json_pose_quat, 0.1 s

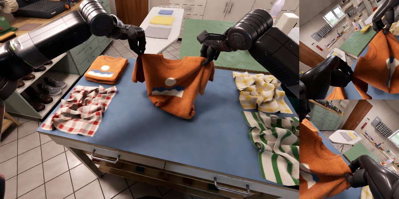R 608 -129 1075, 15 4 -99, 97 21 16, 0, tips 16 44 122, 21 58 125, 4 57 124, -13 54 122, -28 55 109. L 607 134 1098, 22 -12 -97, -86 45 -25, 0, tips 15 -45 123, 21 -57 126, 4 -52 124, -12 -49 122, -28 -51 110. Base. Head 9 46. Camera 89 13 1396, 67 10 -74, 15 -99 0
{"right": {"position": [0.608, -0.129, 1.075], "rotation": [0.048, 0.627, 0.775, 0.062], "gripper": 0.000, "thumb": [0.016, 0.044, 0.122], "index": [0.021, 0.058, 0.125], "middle": [0.004, 0.057, 0.124], "ring": [-0.013, 0.054, 0.122], "little": [-0.028, 0.055, 0.109]}, "left": {"position": [0.607, 0.134, 1.098], "rotation": [0.064, -0.511, 0.850, -0.106], "gripper": 0.000, "thumb": [0.015, -0.045, 0.123], "index": [0.021, -0.057, 0.126], "middle": [0.004, -0.052, 0.124], "ring": [-0.012, -0.049, 0.122], "little": [-0.028, -0.051, 0.110]}, "base": [0.000, 0.000, 0.000], "head": [0.151, 0.798]}

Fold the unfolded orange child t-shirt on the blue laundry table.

{"right": {"position": [0.611, -0.136, 1.099], "rotation": [0.059, 0.622, 0.777, 0.074], "thumb": [0.017, 0.050, 0.119], "index": [0.021, 0.052, 0.123], "middle": [0.004, 0.056, 0.123]}, "left": {"position": [0.611, 0.131, 1.123], "rotation": [0.071, -0.514, 0.847, -0.113], "thumb": [0.016, -0.053, 0.119], "index": [0.020, -0.048, 0.123]}, "head": [0.148, 0.798]}
